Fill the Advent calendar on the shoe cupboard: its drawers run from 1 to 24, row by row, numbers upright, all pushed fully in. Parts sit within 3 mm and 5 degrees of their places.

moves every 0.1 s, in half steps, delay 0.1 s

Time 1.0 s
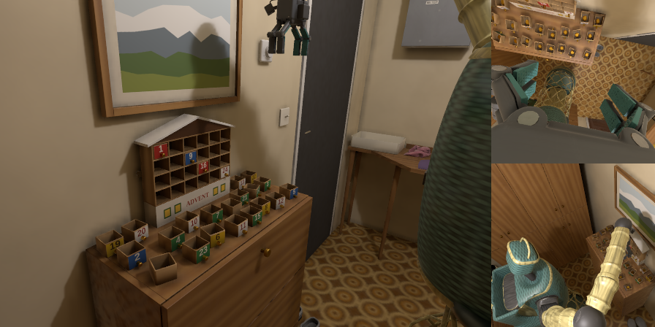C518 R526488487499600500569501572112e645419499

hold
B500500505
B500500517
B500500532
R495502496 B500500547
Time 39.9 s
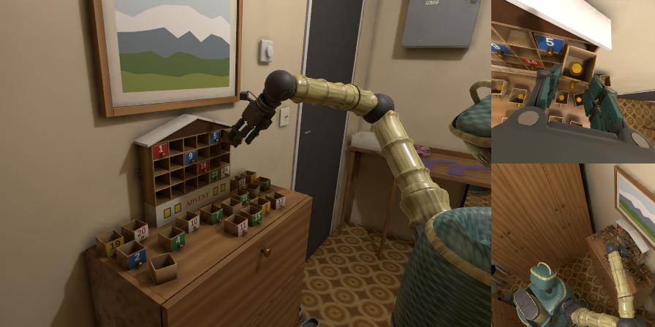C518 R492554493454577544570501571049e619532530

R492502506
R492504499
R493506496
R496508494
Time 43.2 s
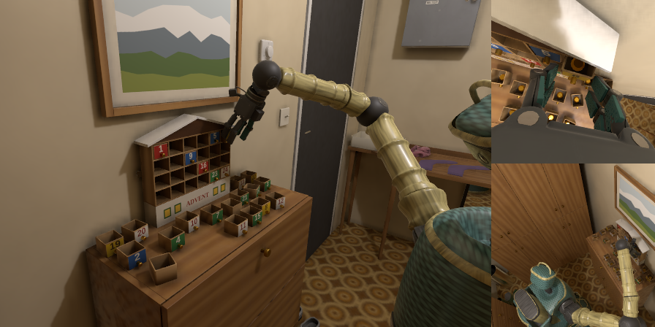C518 R488553499459586529560501580061e615535532

R512502489
hold
hold
R499500497500500500468
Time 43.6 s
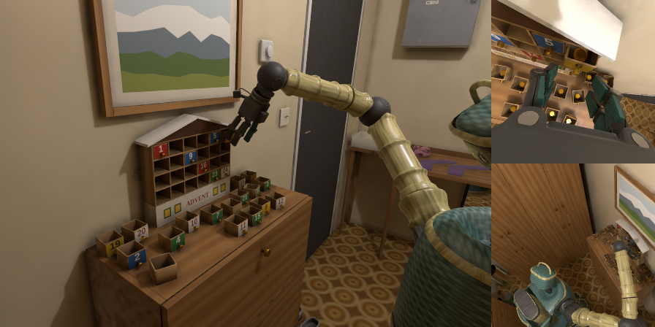C518 R491554497459586530560501580061e617535532

R499500497
hold
hold
hold
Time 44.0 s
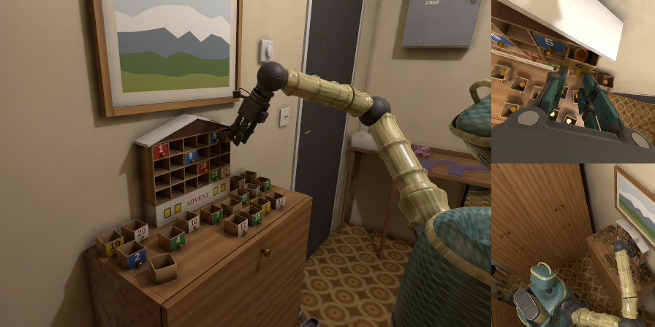C518 R490554497459586530560501580029e617535532

R492500506
R480500515
R473500518e481504500
R473500516e481506500
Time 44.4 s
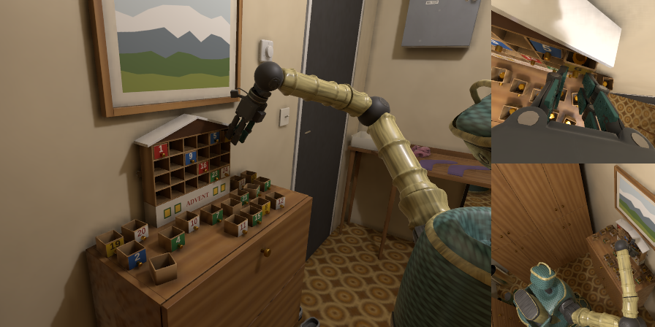C518 R488554499459586529560501580029e616535532

R481498513
R492498506
R495498503
hold
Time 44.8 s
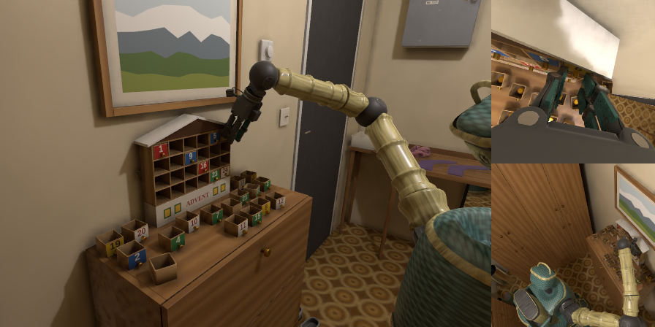C518 R485554501460587529560501580029e614535531

hold
hold
R505500497
R516502489
R538508475
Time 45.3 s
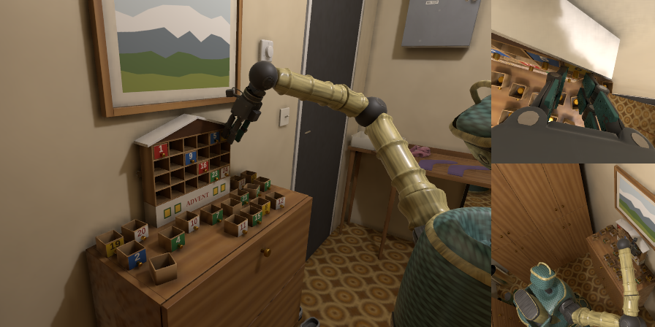C518 R485554501460587529560501580029e614535531

R555516461500502500530e532508511
R566534459500504500500e537514516
R570552462501506498500e540518518
R573560463501508498500e539520517
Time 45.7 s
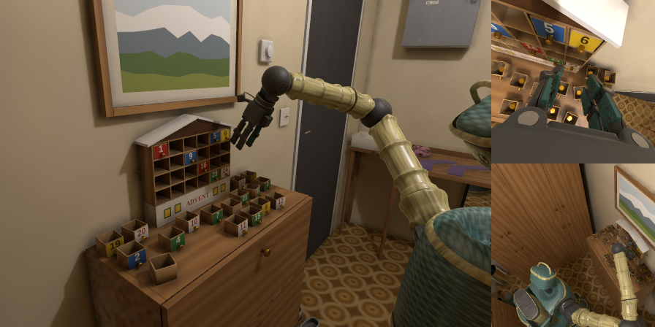C518 R496558494459586530561501579055e621537534

R573564463499510497500e539522517
R573564463499510497500e535522516
R573564465499508497500e533522515
R573564465499508497500e531520515
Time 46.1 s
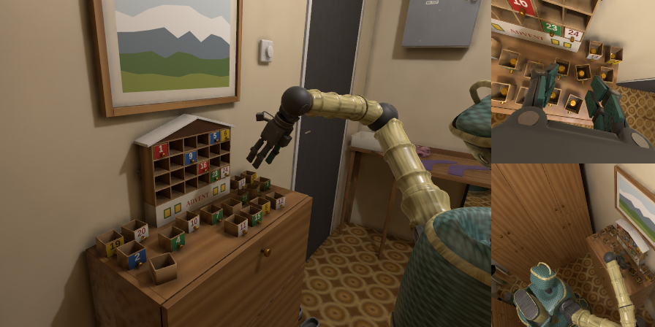C518 R511572487462586533566500575059e629541537

R571564465501508498500e528518511
R564558466501508498500e522516509
R556550472499508497500
R546540477
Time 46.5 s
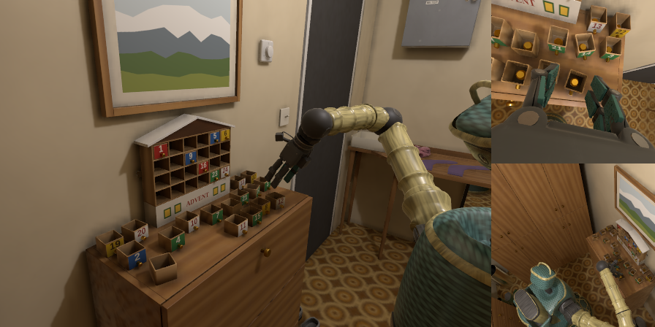C518 R526585479464586536570500571059e635546540

R537532483498504499500
R525522487
R516514491501502498500
hold
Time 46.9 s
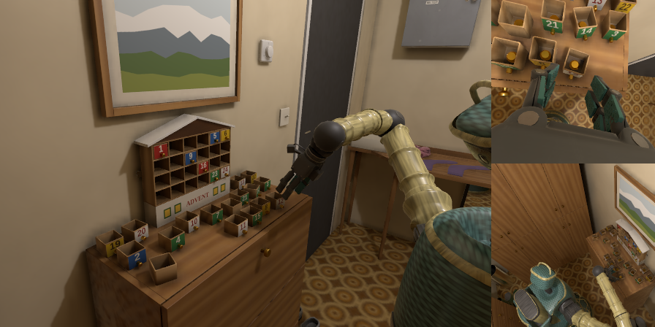C518 R535592476465586536572501569059e638548541

hold
R500500500
hold
R500502500
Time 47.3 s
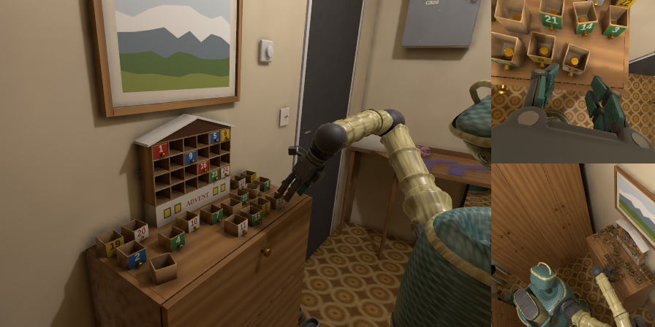C518 R535593475466586537573500569059e638547541

R497510501500502500500
R492524504
R487540506500502500500
R484548511500502500500e482520511
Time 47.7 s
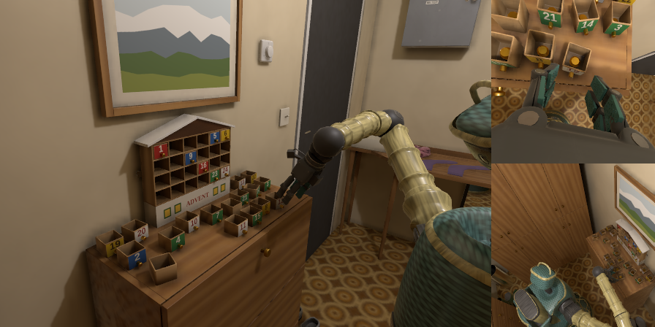C518 R534597476466586537573500568059e637548541

R482542515500502500500
R482528517
R485514512
R489506507500500500478
